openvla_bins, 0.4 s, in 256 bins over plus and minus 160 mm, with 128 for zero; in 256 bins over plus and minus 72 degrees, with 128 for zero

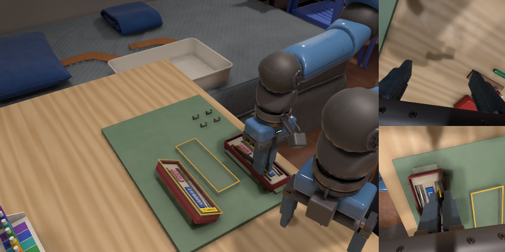R 159 85 763, -2 82 58, -86 28 -42, 10. L 200 168 548, 3 78 62, 77 38 -51, 94. Camera 597, -3 -78 -62

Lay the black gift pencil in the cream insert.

127 130 132 128 128 129 68 128 128 128 128 128 128 255
